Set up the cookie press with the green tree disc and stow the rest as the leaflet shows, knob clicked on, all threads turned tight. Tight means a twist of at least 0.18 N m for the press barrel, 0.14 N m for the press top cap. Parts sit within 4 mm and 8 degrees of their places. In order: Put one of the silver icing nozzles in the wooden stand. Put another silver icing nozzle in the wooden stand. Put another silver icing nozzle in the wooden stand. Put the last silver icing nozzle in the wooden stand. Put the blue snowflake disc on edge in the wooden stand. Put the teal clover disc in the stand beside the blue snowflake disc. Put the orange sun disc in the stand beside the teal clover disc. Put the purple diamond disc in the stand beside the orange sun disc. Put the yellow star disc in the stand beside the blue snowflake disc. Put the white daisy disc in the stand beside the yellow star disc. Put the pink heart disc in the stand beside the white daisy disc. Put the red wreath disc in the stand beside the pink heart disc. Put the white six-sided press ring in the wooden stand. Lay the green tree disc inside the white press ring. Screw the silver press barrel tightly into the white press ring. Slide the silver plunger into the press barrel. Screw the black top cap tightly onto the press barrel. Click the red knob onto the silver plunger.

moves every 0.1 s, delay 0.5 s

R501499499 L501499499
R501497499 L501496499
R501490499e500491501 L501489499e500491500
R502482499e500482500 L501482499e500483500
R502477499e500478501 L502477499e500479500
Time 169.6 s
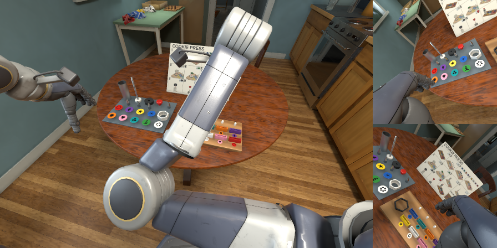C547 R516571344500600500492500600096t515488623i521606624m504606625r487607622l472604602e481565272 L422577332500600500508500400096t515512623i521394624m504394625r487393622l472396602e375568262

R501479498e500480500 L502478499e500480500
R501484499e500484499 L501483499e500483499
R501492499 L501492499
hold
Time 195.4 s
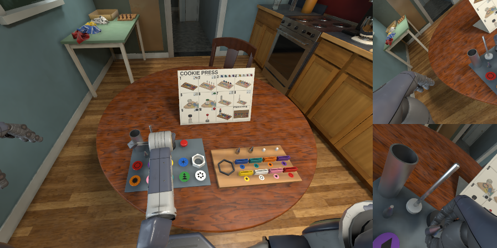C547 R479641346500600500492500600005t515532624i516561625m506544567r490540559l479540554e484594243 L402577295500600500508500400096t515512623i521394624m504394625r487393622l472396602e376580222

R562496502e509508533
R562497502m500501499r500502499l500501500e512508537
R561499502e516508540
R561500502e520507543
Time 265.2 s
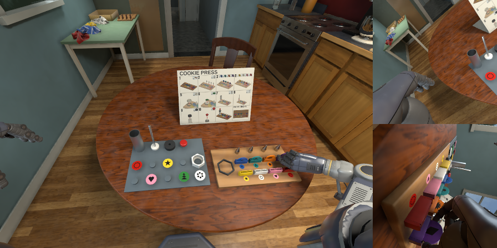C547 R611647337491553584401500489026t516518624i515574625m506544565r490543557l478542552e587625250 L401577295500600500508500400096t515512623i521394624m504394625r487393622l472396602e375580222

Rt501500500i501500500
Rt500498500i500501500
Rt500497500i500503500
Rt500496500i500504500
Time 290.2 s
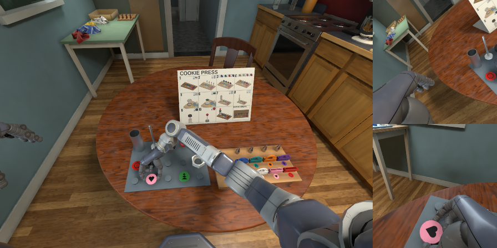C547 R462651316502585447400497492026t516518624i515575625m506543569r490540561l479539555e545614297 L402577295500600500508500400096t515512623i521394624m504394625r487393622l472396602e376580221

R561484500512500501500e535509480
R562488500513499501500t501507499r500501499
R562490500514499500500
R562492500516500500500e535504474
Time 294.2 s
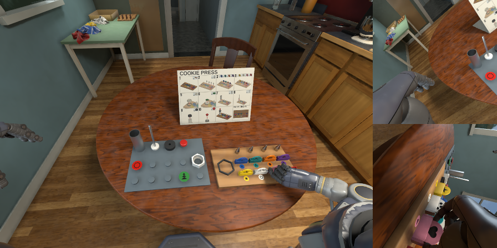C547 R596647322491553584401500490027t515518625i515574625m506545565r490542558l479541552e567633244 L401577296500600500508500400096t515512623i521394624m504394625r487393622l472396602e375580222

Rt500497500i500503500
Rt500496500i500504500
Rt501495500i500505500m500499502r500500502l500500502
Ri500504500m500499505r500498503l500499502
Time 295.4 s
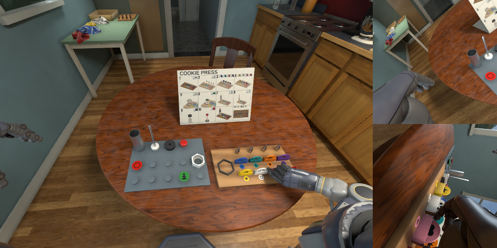C547 R596647322491553584401500489034t514513624i515580626m506543573r490539563l479538557e567633244 L401577296500600500508500400096t515512623i521394624m504394625r487393622l472396602e375580222

R448490505478513500500
R446493505478513501500
R446495505478513503500
R446496504478513505500
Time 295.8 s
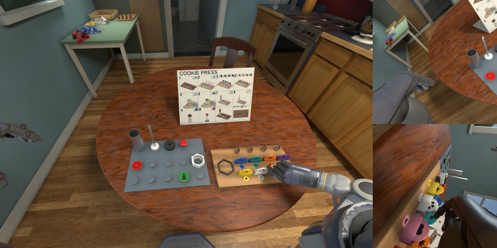C547 R590640323495561579400500494038t516510624i515583626m506543574r490540565l479538559e565634244 L401577295500600500508500400096t515512623i521394624m504394625r487393622l472396602e375580222

R446496504479512505500
R445497505480512506500
R445498505481512507500e524496516
R444498505482512508500
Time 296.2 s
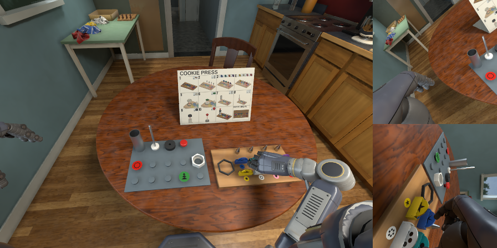C547 R568638324507584554401500514037t515511624i515582626m506543574r490540566l478539559e557635244 L401577295500600500508500400096t515512623i521394624m504394625r487393622l472396602e375580222

R444499505482511508500
R443500505483510509500
R443501505484511510500
R442501505485510510500
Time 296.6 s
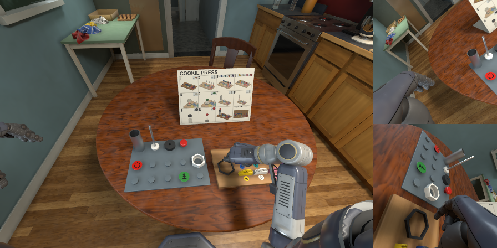C547 R543637326507597524405499532037t515511624i515582626m506543574r490540566l478539559e564634249 L401577295500600500508500400096t515512623i521394624m504394625r487393622l472396602e375580222

R442501505486509510500
R442502505487509510500
R442503505488509510500
R442503505489509509500
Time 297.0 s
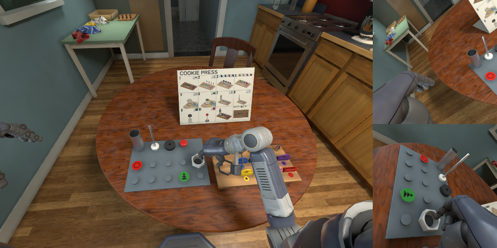C547 R517638327498600498412499547036t515511624i515582626m506543574r490540566l478539559e570631262 L401577295500600500508500400096t515512623i521394624m504394625r487393622l472396602e375580222

R441503505490508509500e484492523
R441505504491507509500e481491522
R442506505492507509500e477492520
R444507505493507508500e475492517
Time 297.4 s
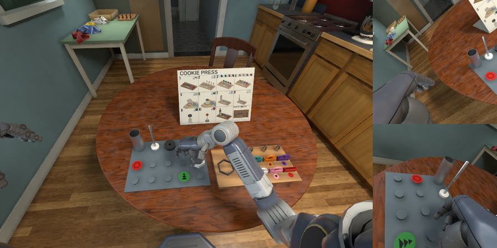C547 R491639329483596479419498558036t515511624i515582626m506543574r490540566l478539559e566627275 L401577295500600500508500400096t515512623i521394624m504394625r487393622l472396602e375580221

R449508504495506507500e475492514
R460509503497504505500
R475510503498503504500
R489507503
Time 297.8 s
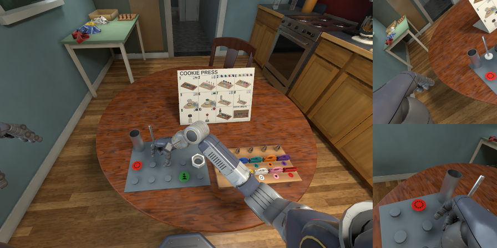C547 R464640330470590468425498567036t515511624i515582626m506543574r490540566l479539559e557623286 L402577295500600500508500400096t515512623i521394624m504394625r487393622l472396602e376580221

R498503502
hold
hold
hold
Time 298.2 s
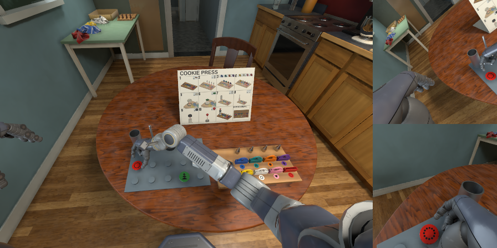C547 R445644331462585465429498571036t515511624i515582626m506543574r490540566l479539559e548620290 L402577295500600500508500400096t515512623i521394624m504394625r487393622l472396602e376580221

hold
hold
hold
R501499500
hold
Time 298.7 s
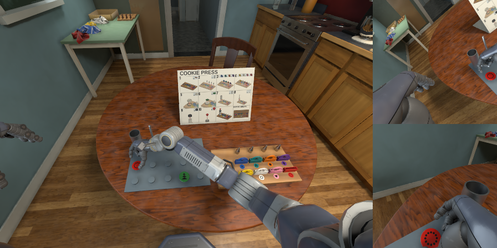C547 R444645332460585465430497571036t515511624i515582626m506543574r490540566l479539559e548620290 L402577295500600500508500400096t515512623i521394624m504394625r487393622l472396602e376580221

hold
R501499499
R501501499
R501510499
R501519499
R500518499
R500513499
R501507499
R501504499
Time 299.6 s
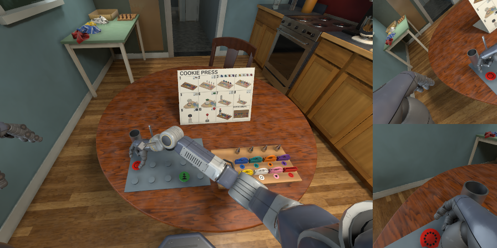C547 R444646332460585465430497571036t515511624i515582626m506543574r490540566l479539559e548621290 L402577295500600500508500400096t515512623i521394624m504394625r487393622l472396602e376580221

R501502499
Rt500501500
hold
hold
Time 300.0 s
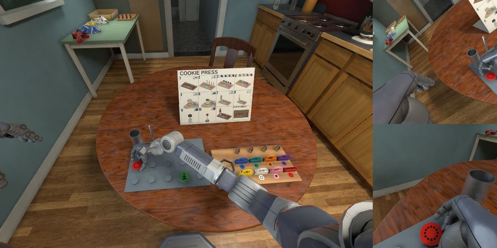C547 R444653332461585465430497571036t515511624i515582626m506543574r490540566l479539559e547622288 L402577295500600500508500400096t515512623i521394624m504394625r487393622l472396602e376580221

Rt499508500i500492500
Rt499511500i500489500
Rt500503500i501498500
Rt499508499i501494499m500500498r500500498l500500499
Rt499508499i501493499m500500497r500500497l501500497
Rm500500497r500500497
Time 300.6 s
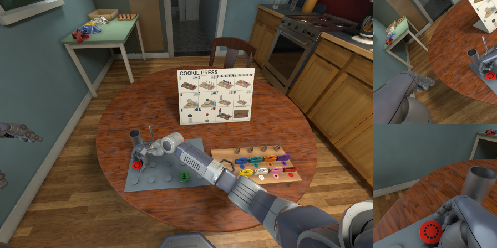C547 R444654332461585465430497571034t516512624i514580626m506543574r490540566l479539559e547622288 L402577295500600500508500400096t515512623i521394624m504394625r487393622l472396602e376580221

R501494499t499508499i500493499m500500497r500500497l501501497
R502484499t499509499m500500497r500500497
R513473499501499499500m500500497r500500497l500500498
R530467498502498498500t501508499i501493499m500500497r500500497l500500498
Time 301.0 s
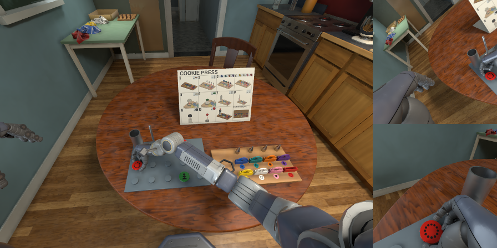C547 R444654332461585465430497571026t516518624i515575626m506543573r490540564l479539558e547622288 L402577295500600500508500400096t515512623i521394624m504394625r487393622l472396602e376580222

R546469497504497496500
R557476496505496495500m500500497r500501498l500501498e528504491
R561482496506495494500
R562485496507494493500
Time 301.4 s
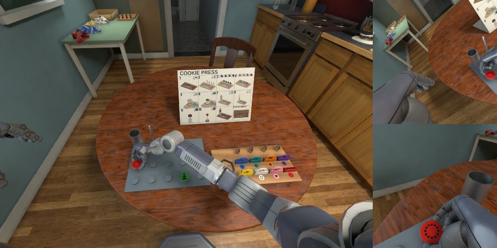C547 R446648332461585465430497571025t515519624i515575625m506543569r490540561l479540555e549622289 L402577295500600500508500400096t515512623i521394624m504394625r487393622l472396602e376580221

R563488495507493492500m500501499r499502499
R563490495508493492500
R563492495509492492500
R564493494510492492500e520503482
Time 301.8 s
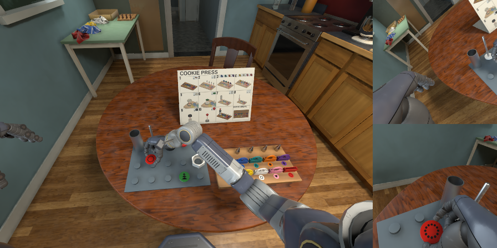C547 R469637331469590471426496567025t516519624i515575626m506543565r490541558l479541552e560624284 L402577295500600500508500400096t515512623i521394624m504394625r487393622l472396602e376580221

R564494494511491491500e518502480
R563495494512491491500e514503479
R562496495513491491500
R562498494514490491500
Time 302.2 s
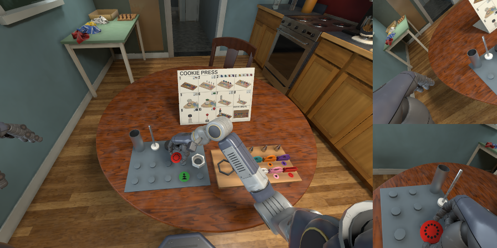C547 R496633330482596480420497559026t516519624i515575626m506544564r490542557l478541552e568627275 L402577295500600500508500400096t515512623i521394624m504394625r487393622l472396602e376580221

R562498494515489492500
R562499494516489492500
R562500494517490492500
R562501494517489493500
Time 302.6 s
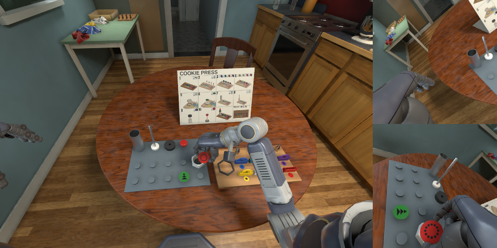C547 R524631328495600497413497549026t516519624i515575626m506544564r490543557l478541552e574629265 L401577295500600500508500400096t515512623i521394624m504394625r487393622l472396602e375580221

R561503494518488493500
R561504494519488494500e499501482
R560504493520489495500e502500485
R560505493521489496500e505499489
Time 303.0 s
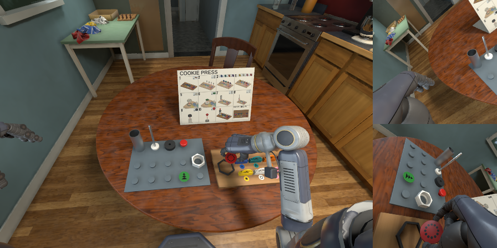C547 R551630327505597522406498534026t516519624i515575626m506544564r490543557l478541552e574631254 L401577295500600500508500400096t515512623i521394624m504394625r487393622l472396602e375580222

R559507494521488497500
R559509495522487497500
R555511495522488498500
R550513495520489500500
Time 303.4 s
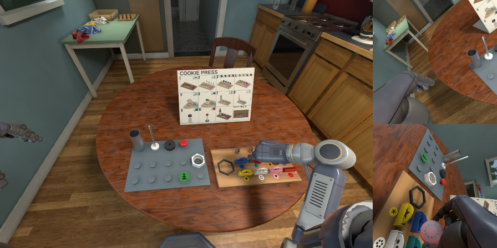C547 R578631325507586550401498517026t516519624i515575626m506544564r490543557l478541552e573632246 L401577295500600500508500400096t515512623i521394624m504394625r487393622l472396602e375580222

R537515496515491500500
R521516498508495499500
R508512499503498499500
R502505499
